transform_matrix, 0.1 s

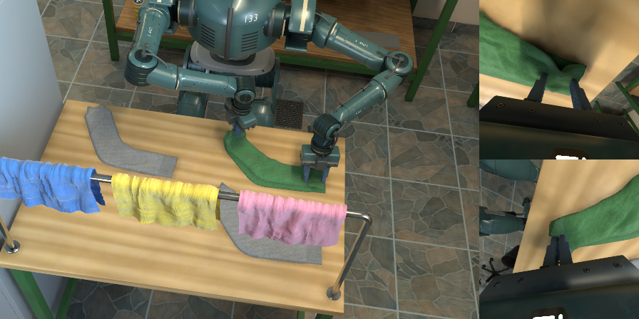R 305 62 851, -7 -5 -100, 78 62 -9, 4. L 424 323 818, 17 2 -99, -12 99 -1, 44. Base. Camera 1472 118 2210, -61 -2 -79, -12 99 7
right matrix: -0.627 0.776 -0.075 0.305 0.779 0.624 -0.054 0.062 0.005 -0.092 -0.996 0.851; gripper: 0.004
left matrix: -0.978 -0.122 0.167 0.424 -0.121 0.993 0.015 0.323 -0.168 -0.005 -0.986 0.818; gripper: 0.044
base: 0.000 0.000 0.000

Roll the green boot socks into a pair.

right matrix: -0.627 0.769 -0.127 0.313 0.779 0.619 -0.098 0.069 0.003 -0.161 -0.987 0.857; gripper: 0.000
left matrix: -0.979 -0.122 0.166 0.425 -0.121 0.992 0.015 0.323 -0.166 -0.006 -0.986 0.818
